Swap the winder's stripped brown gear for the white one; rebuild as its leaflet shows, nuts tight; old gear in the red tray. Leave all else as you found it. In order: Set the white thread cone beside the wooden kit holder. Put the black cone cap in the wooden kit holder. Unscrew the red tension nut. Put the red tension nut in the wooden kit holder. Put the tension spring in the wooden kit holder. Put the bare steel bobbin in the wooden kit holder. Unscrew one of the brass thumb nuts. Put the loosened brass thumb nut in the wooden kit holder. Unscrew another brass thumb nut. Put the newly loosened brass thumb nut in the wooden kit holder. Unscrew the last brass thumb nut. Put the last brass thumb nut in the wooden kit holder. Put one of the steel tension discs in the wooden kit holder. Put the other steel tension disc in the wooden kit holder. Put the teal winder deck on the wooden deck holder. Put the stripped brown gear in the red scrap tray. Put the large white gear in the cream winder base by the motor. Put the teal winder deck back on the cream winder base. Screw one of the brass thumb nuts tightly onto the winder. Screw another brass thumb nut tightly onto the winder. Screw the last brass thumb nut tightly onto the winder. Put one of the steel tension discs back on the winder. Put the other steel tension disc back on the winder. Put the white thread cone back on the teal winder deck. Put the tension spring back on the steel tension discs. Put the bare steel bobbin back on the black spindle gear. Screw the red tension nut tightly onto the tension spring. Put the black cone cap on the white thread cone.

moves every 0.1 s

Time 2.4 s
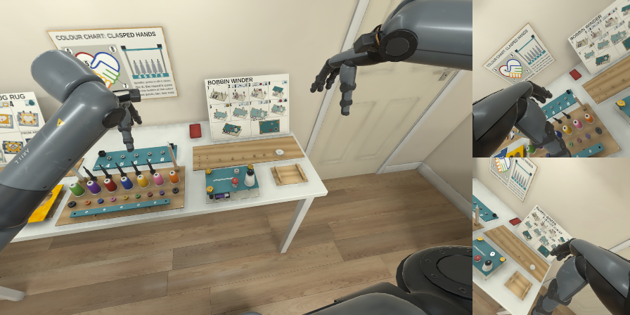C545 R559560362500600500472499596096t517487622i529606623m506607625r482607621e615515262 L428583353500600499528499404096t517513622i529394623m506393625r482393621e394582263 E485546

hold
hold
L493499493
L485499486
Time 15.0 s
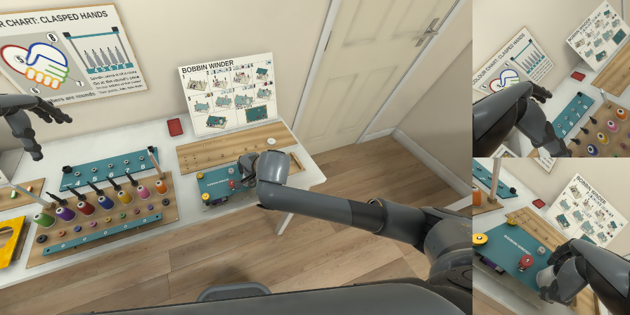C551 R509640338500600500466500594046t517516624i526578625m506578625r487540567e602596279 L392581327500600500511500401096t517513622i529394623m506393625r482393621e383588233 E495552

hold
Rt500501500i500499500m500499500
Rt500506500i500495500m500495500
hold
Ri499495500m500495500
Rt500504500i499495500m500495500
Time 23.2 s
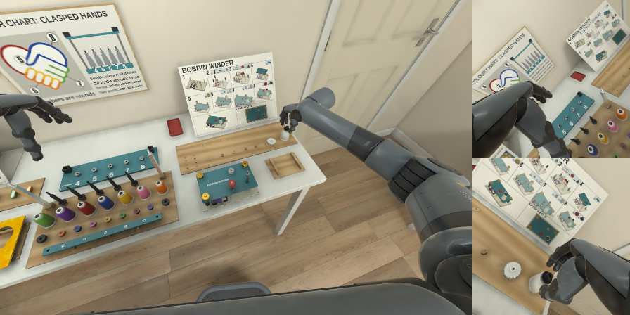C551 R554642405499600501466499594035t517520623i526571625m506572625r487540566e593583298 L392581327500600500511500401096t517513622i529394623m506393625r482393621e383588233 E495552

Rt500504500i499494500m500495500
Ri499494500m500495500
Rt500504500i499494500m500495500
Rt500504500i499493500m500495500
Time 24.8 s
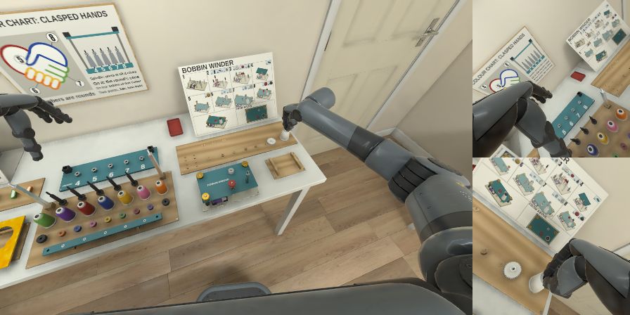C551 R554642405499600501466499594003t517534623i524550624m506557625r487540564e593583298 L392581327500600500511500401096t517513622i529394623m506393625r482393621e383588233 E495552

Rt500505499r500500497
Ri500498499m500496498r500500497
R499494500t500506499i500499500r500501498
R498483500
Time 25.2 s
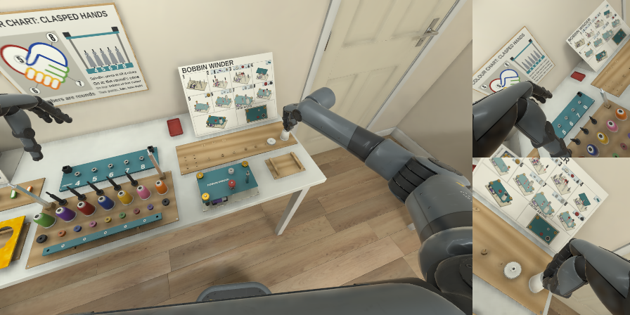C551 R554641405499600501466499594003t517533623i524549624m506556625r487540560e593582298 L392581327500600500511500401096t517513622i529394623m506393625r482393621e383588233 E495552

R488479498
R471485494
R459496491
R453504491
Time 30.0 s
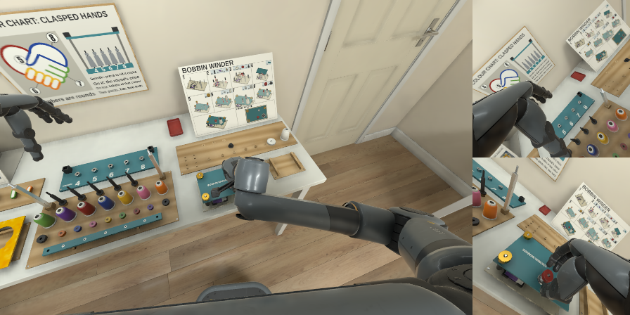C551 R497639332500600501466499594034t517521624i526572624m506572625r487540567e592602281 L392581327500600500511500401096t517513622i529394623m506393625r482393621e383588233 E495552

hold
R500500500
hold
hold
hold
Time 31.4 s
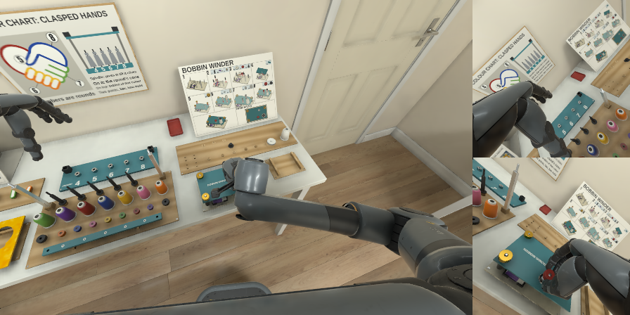C551 R497640333500600501466499594020t517529624i525566625m506566624r487540567e592603281 L392581327500600500511500401096t517513622i529394623m506393625r482393621e383588233 E495552

Rt503525490i499486495m500485494r500500498
Rt504535484i498480493m500480491r500500497
R500500500500489500500t504533485
R501500500500471500500i498481493r500500497
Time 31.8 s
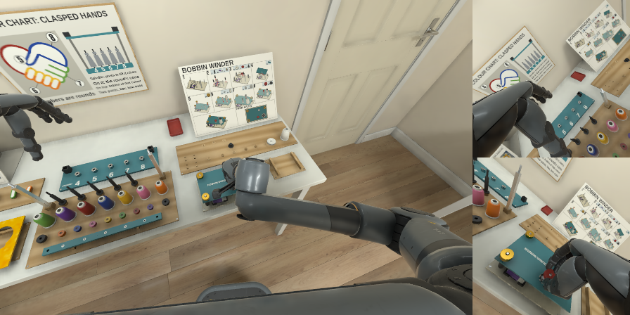C551 R497640332500600501460499592015t517532623i525564624m506563624r487540564e593601281 L392581327500600500511500401096t517513622i529394623m506393625r482393621e383588233 E495552

R502500500499459500500r500500497
R502500500499454500500t506537481i498479492m500480490r500500497
R502500501500454500500t507541477i498477491m500478489r500500497
R502501501499454500500t508544473i498475489m500475487r500500497
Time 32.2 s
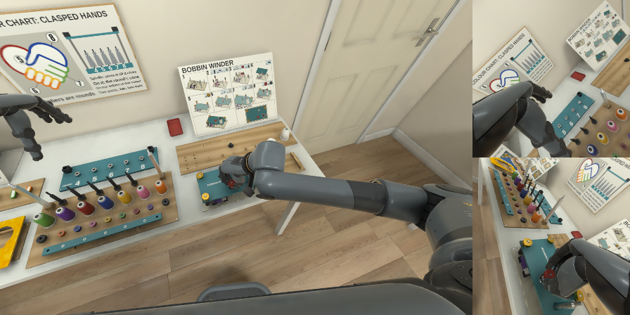C551 R497640333500600501412500548015t517533623i525564624m506563624r487540560e602586288 L392580327500600500511500401096t517513622i529394623m506393625r482393621e383588233 E495552

R502500501499465500500
R501500501500484501500i498474489r500501498
hold
hold
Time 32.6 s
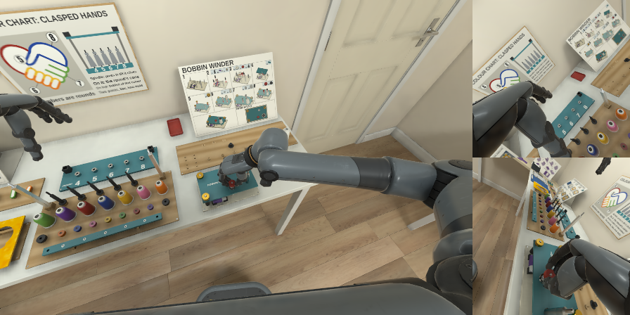C551 R497640333499600501402499518014t517533622i525564624m506563624r487541558e602578294 L392581327500600500511500401096t517513622i529394623m506393625r482393621e383588233 E495552

Rt506539479i498477491m500478489r500501499
Rt503521492i499488496m500488495
Rt500501500i500499500m500499500r500499500
Rt500499500i500501500m500501500r500499501
Rt500499500i500501500m500501500
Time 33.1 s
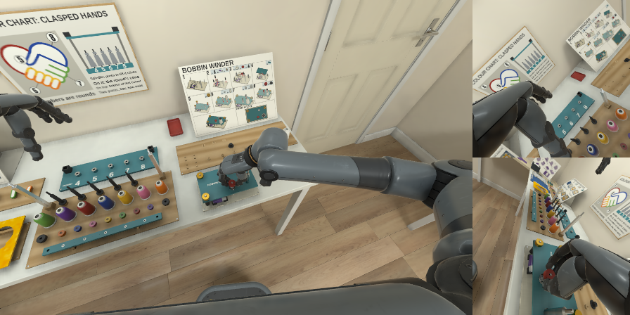C551 R497640333499600501402499518019t517530623i525566625m506565625r487541558e602578294 L392581327500600500511500401096t517513622i529394623m506393625r482393621e383588233 E495552

Rt500499499i500502499m500502499
Rt500499500i500502500m500502500
Rt500490500i501508500m500508500r500500503
Rt500491500i501508500m500509500r500499506
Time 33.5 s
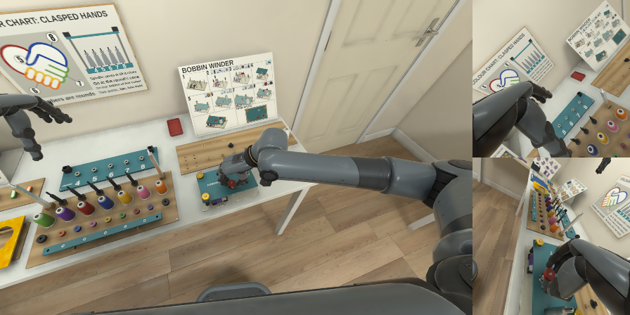C551 R497640333499600501402499518030t517525623i526572624m506571624r487541559e602578294 L392580327500600500511500401096t517513622i529394623m506393625r482393621e383588233 E495552

Rt500494500i500505500m500505500
Ri500499500m500499500r500500505
R500500500500510500500i500497500m500498500r500500503
R500500499499528500500t500500501
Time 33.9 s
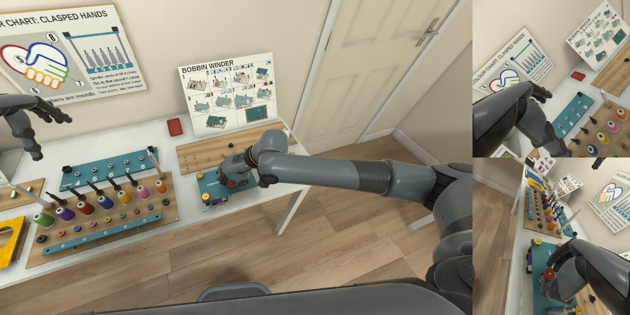C551 R497640333500600500404500530034t516521623i526573624m506572624r487540565e602579293 L392581327500600500511500401096t517513622i529394623m506393625r482393621e383588233 E495552

R499500498500541500500r500500501
R498499498501545500500r500500501
R498499499501546500500
R498499500501547500500e473537487
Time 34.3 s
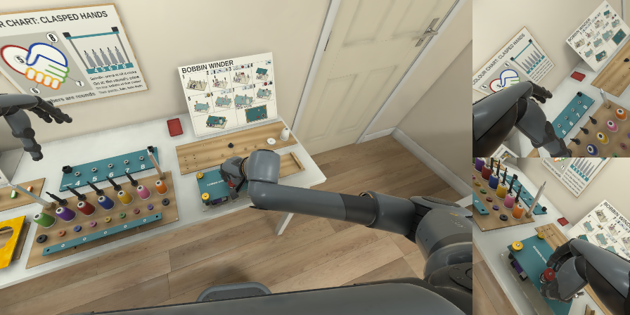C551 R497640333499600500444500583034t516521624i526572624m506572624r487540566e598595284 L392580327500600500511500401096t517513622i529394623m506393625r482393621e383588233 E495552

R497499503501536500500
R496500509501517500500
R500500513
R507500514
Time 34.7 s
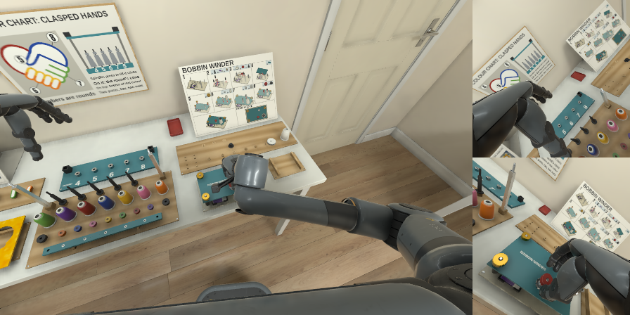C551 R496640336499600500466499594039t517517624i526572624m506572624r487540567e591601283 L392581327500600500511500401096t517513622i529394623m506393625r482393621e383588233 E495552

R507500515
R501500517t500506499
R493500515500500500500t501507499
R485499509t503508499
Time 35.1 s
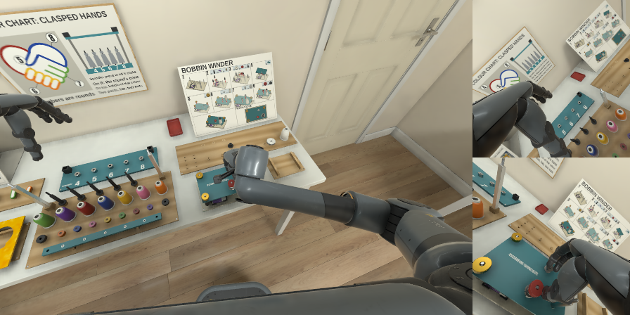C551 R496640343499600500466500594035t514520623i526572624m506572624r487540567e590600285 L391580327500600500511500401096t517513622i529394623m506393625r482393621e383588233 E495552

R481499500t505507499
R482499490
R488499484t506499500
R498501482t503495501
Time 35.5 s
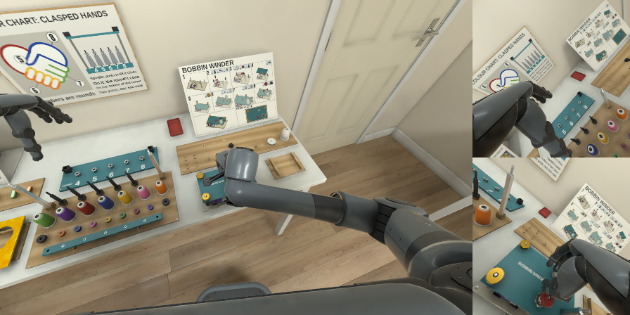C551 R491639339499600500466499594027t520529622i526572624m506572624r487540567e586602287 L392581327500600500511500401096t517513622i529394623m506393625r482393621e383588233 E495552

R507501485t501494501e510500494
R515501491t499493502e515496493
R518501499t497492502
R518501508t494494501
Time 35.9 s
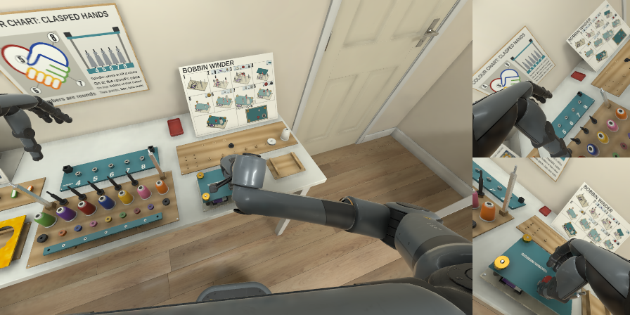C551 R496640336499600500466499594038t522518624i526572624m506572624r487540567e590602284 L392581327500600500511500401096t517513622i529394623m506393625r482393621e383588233 E495552

R513501515t493499500 L502500501
R504501518t494504499
R493500516t496506499 L499501501
R484499510t499507499
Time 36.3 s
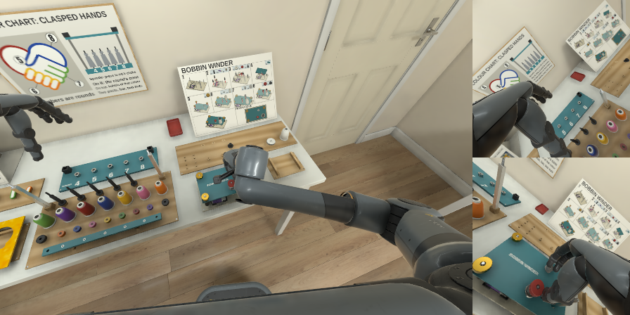C551 R496640342499600500466500594039t512517623i526572624m506572624r487540567e590600285 L391581327500600500511500401096t517513622i529394623m506393625r482393621e383588233 E495552

R481499501t502508500
R483499491t505506500
R487499484t508502501
R496500481t508495501 L499499498
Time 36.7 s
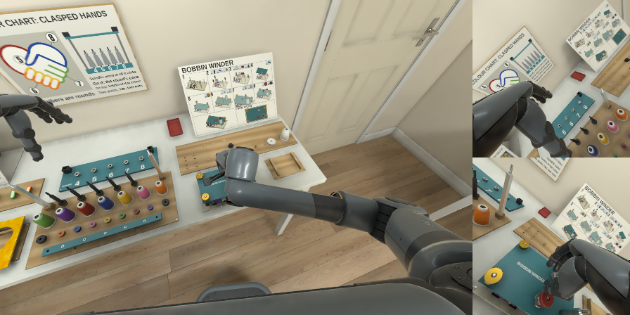C551 R491639339499600501465499594024t517531622i526572624m506572624r487540567e586602287 L392581327500600499511499401096t517513622i529394623m506393625r482393621e383588232 E495552

R506502483t505491502
R516502489t501488502e515497492 L502499499
R520501499t498489501
R518501509t495492501
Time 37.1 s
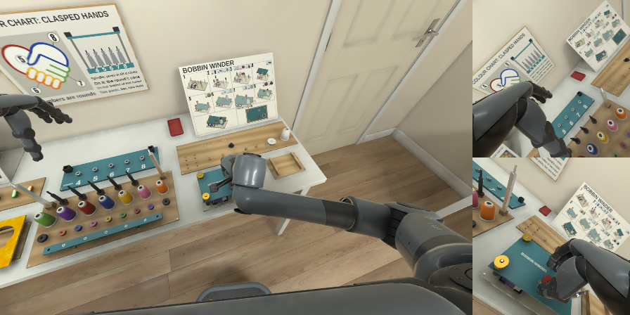C551 R496640337499600500466499594039t522517624i526572624m506572624r487540567e590601284 L392581327500600500511500401096t517513622i529394623m506393625r482393621e383588233 E495552

R512501515t494498500 L501500502
R503500517t495503500
R492500515t497506499
R484499509t499508499 L499500500
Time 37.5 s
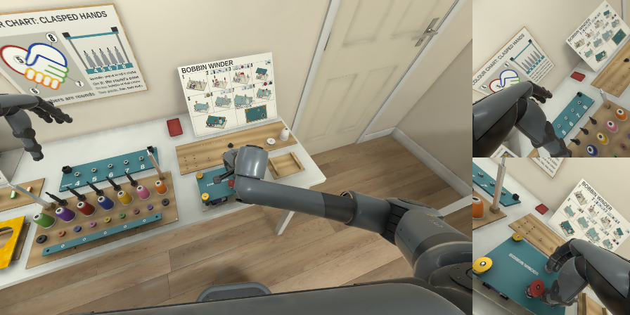C551 R496640342500600500466500594042t511514624i526572624m506572624r487540567e590600285 L392580327500600500511500401096t517513622i529394623m506393625r482393621e383588233 E495552

R482499501t503510499
R482499492t506508500
R485499484t509505500 L498500498
R493500479t511498502
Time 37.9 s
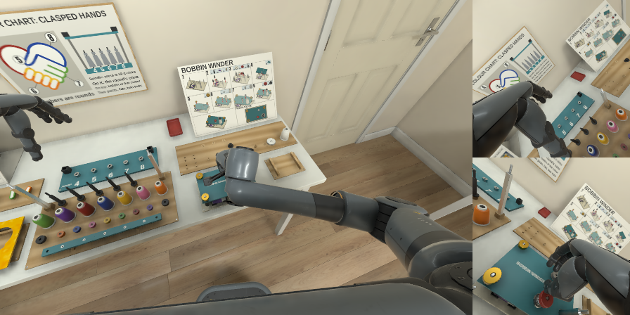C551 R491639339499600500465499594024t517531622i526572624m506572624r487540567e586602286 L392581327500600499511499401096t517513622i529394623m506393625r482393621e383588232 E495552

R505501482t506493502
R516501489t502490502e515497493 L502499500
R520501499t499491501
R518501509t496492501
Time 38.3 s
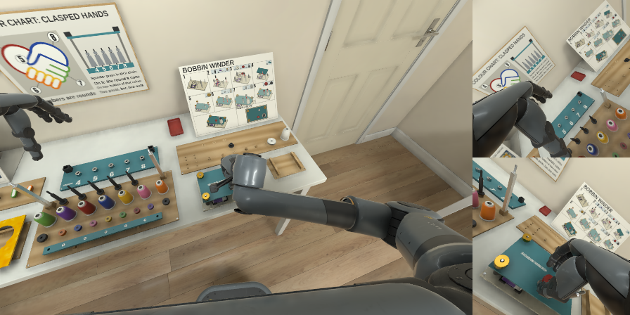C551 R496639336499600500466499594038t523518624i526572624m506572624r487540567e590601284 L392580328500600500511500401096t517513622i529394623m506393625r482393621e383588233 E495552

R511501516t495497500
R503500518t494503500
R493500515t496507499
R484499509t498509499
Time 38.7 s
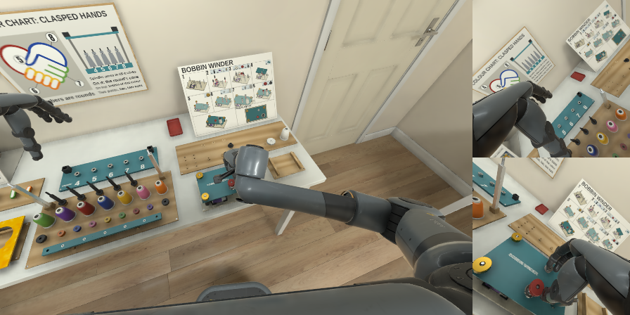C551 R496640343500600500466500594039t513517624i526572624m506572624r487540567e590600286 L392580327500600500511500401096t517513622i529394623m506393625r482393621e383588233 E495552

R481499500t502509499
R482500491t505506500
R486500484t507501501 L498500498
R497501481t505495502
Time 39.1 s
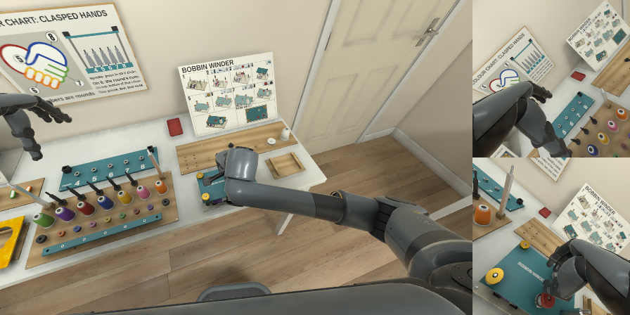C551 R491639339499600500465499594026t518529622i526572624m506572624r487540567e586602287 L392580327500600499511499401096t517513622i529394623m506393625r482393621e383588233 E495552

R508501484t503492502
R517501491t500492501 L503499500
R517500494t498494500e515495493
R511499492t496498500e511496495
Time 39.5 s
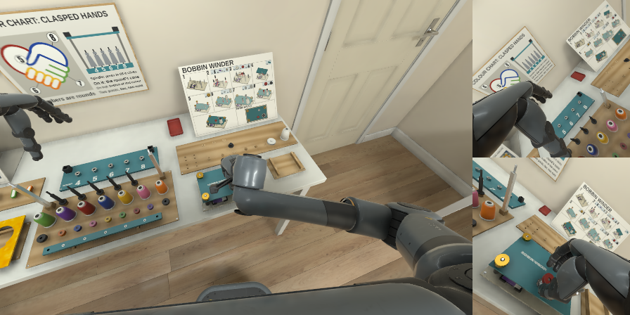C551 R496639335499600501466499594036t519520624i526572624m506572624r487540567e590601284 L392580327500600500511500401096t517513622i529394623m506393625r482393621e383588233 E495552

R505499491t497500500
R501499494t498501500
hold
Rt500502499
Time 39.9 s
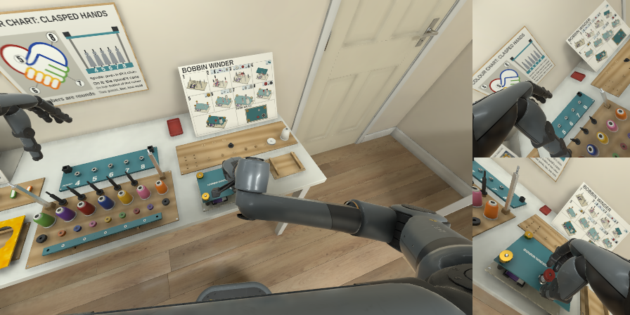C551 R497639332499600500466499594035t517520624i526572624m506572624r487540567e592601282 L392580327500600500511500401096t517513622i529394623m506393625r482393621e383588233 E495552

hold
Rt500501500
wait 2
Rt500505500i500495500m500495500
Ri499490500m500490500
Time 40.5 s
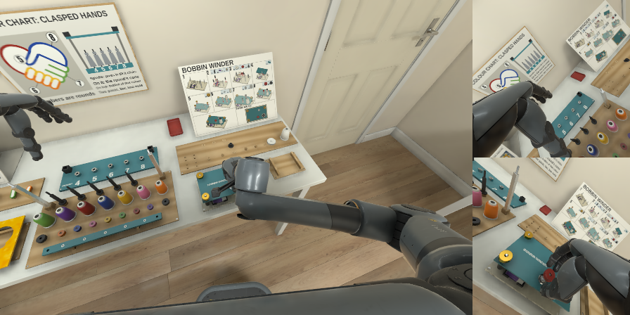C551 R497639333499600500466499594032t517522624i526571624m506571624r487540567e592601282 L392580327500600500511500401096t517513622i529394623m506393625r482393621e383588233 E495552

Rt500505500i499494500m500495500
Rt500504500i500496500m500495500
Rt500504500i500501500m500499500
Rt500504500m500499500
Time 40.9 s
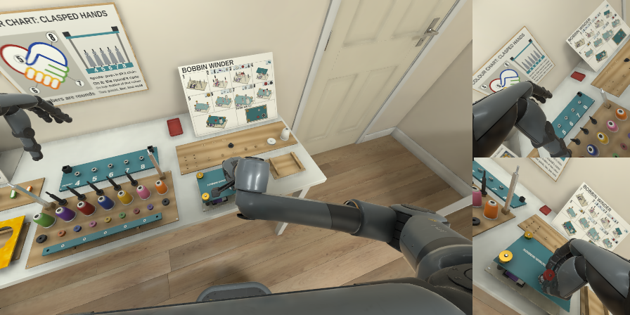C551 R497639333499600500466499594020t517528624i525566625m506565625r487540567e592601282 L392580327500600500511500401096t517513622i529394623m506393625r482393621e383588233 E495552

Rt501507498i500495499m500496498r500500499
Rt502518494i499489497m500491496r500500497
Rt502519493i499488497m500489496
Rr500500497
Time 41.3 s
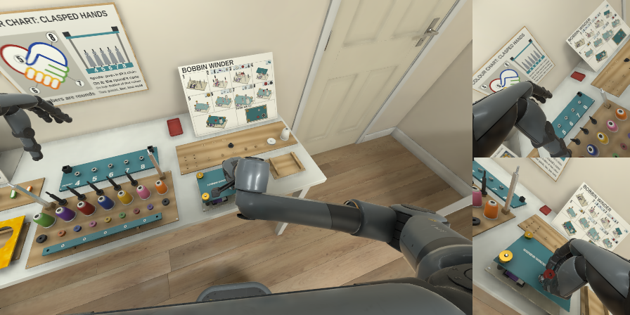C551 R497639332499600500466499594016t517532623i525565625m506563624r487540564e592601282 L392580327500600500511500401096t517513622i529394623m506393625r482393621e383588233 E495552

R500499500i499489497r500500497
R500497500t501516495r500500497
Rr500500497
R500498500t501515495i499490497r500500497
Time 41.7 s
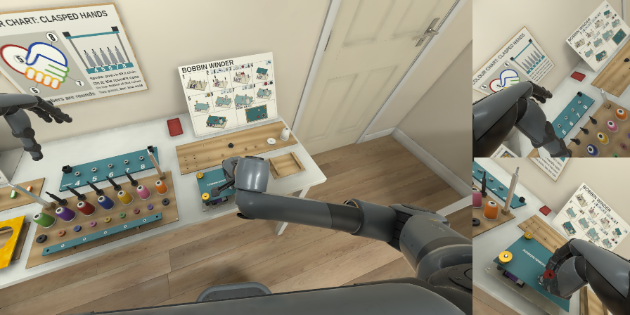C551 R496638333499600500466499594016t517531623i525564625m506563624r487540561e592601283 L392580327500600500511500401096t517513622i529394623m506393625r482393621e383588233 E495552

Rt501514496i499491498m500492497
Rt501513496i499492498m500493497r500501498
Rt501512497
R500495500t501511497i499493498m500494498r500501499
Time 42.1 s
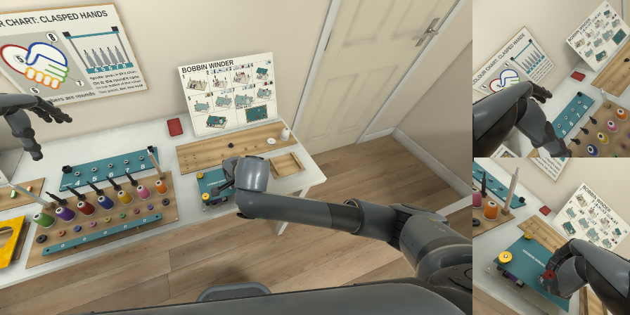C551 R496638333499600500466499594016t517531623i525564625m506563624r487541558e592601283 L392580327500600500511500401096t517513622i529394623m506393625r482393621e383588233 E495552

R500486500r500501499
R497480505t501510497i500494498m500495498r500501499
R491480516r500501499
R484490528r500501499
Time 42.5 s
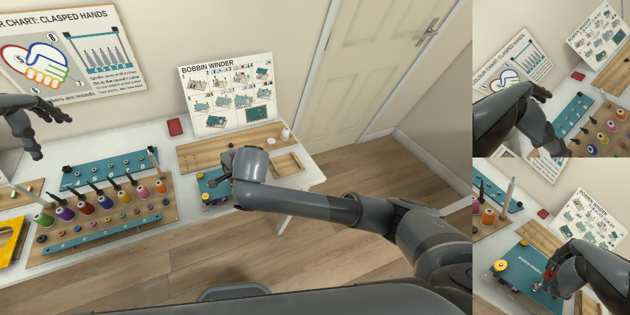C551 R495631336499600501466499594017t517530623i525564625m506563624r487542557e589600287 L392580327500600500511500401096t517513622i529394623m506393625r482393621e383588233 E495552

R478504537t501511497
R476513541t502514496i499493498m500494498e472495521
R476515542t502517495i499492498m500492497
R477515541t502519494i499490497m500491497
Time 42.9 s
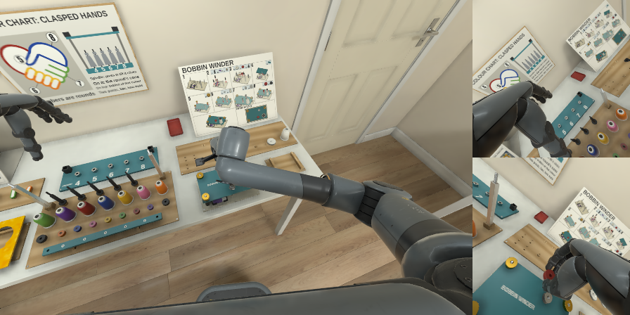C551 R484635353500600500466500594016t517530623i525564625m506563624r486543556e577598295 L392581327500600500511500401096t517513622i529394623m506393625r482393621e383588233 E495552

R477515541t502519494
R476515542
R476515542t502517494i499491497
R477518540t502516495m500492496
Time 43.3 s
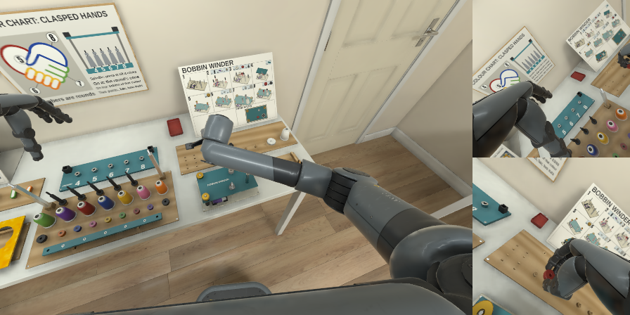C551 R473641371500600499466501594016t516531623i525564625m506563625r486543556e561595302 L392581327500600500511500401096t517513622i529394623m506393625r482393621e383588233 E495552

R479522537t502515496m500492497
R485525527i499492498
R492525514m500493497e478497500
R498523505e488501499
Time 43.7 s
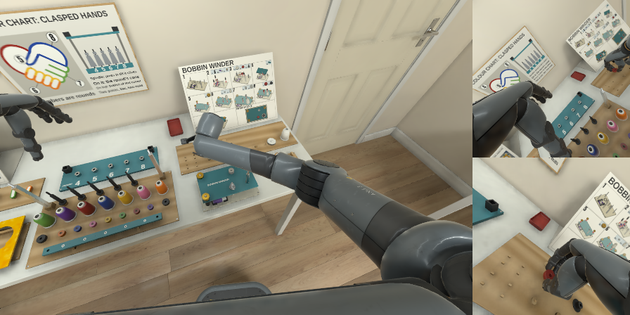C551 R467650382500600499466501594016t516530623i525563625m506563624r486543556e546592304 L392581327500600500511500401096t517513622i529394623m506393625r482393621e383588233 E495552

R501518502t502513496i499493498m500494497
R501511500501500500500t502510497i500494498m500495498
R500504500t502507498i500496499m500497499
hold
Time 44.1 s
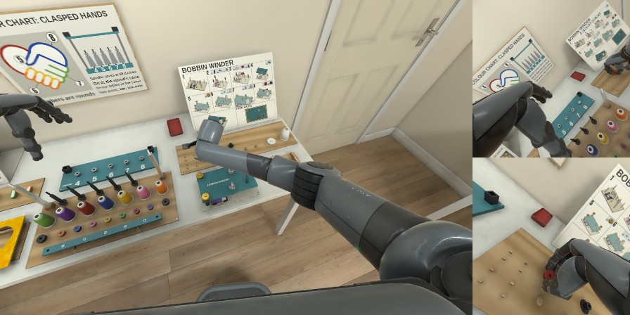C551 R466657383500600500465500594017t517530623i525564625m506563624r486543556e544592303 L392580327500600500511500401096t517513622i529394623m506393625r482393621e383588233 E495552

Rt501510498i500495499m500496499
Rt501511497i500494498m500495498
hold
Rt501510497
